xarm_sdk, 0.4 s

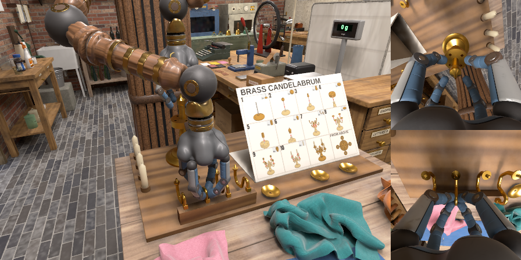R 790 -76 83, 6 0 -100, 71 70 5, 12, tips 0 -15 177, 13 2 177, 2 16 178, -14 -2 177. L 506 -51 237, 0 0 -100, 36 -93 0, 64, tips 0 41 179, 42 0 179, 0 -42 179, -41 0 179. Base. Camera 1278 -249 515, -86 27 -44, 32 95 -4
right.set_servo_cartesian([790.2, -75.7, 83.1, 177.4, 2.3, 134.6])
right.set_gripper_position(50)
right.move_thumb(0.0, -15.3, 177.1)
right.move_index(13.0, 2.3, 177.2)
right.move_middle(1.6, 15.9, 177.5)
right.move_ring(-14.2, -1.5, 177.0)
left.set_servo_cartesian([505.9, -50.7, 237.5, -179.7, 0.1, 21.0])
left.set_gripper_position(277)
left.move_thumb(0.0, 41.4, 178.6)
left.move_index(41.6, -0.2, 179.0)
left.move_middle(0.1, -42.0, 178.7)
left.move_ring(-41.0, -0.5, 178.7)
base.move(0.0, 0.0, 0.0)

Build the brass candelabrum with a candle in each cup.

right.set_servo_cartesian([784.0, -76.8, 125.2, 177.4, 2.3, 135.0])
right.set_gripper_position(2)
right.move_thumb(0.0, -9.3, 173.6)
right.move_index(7.3, -6.2, 173.9)
right.move_middle(-5.0, 6.0, 171.9)
right.move_ring(-7.7, 5.6, 173.5)
left.set_servo_cartesian([505.2, -50.2, 239.3, -179.7, 0.1, 21.0])
left.move_thumb(0.0, 41.7, 178.5)
left.move_index(42.3, 0.1, 178.5)
left.move_middle(0.0, -42.0, 178.4)
left.move_ring(-41.3, -0.3, 178.6)
base.move(0.0, 0.1, 0.0)
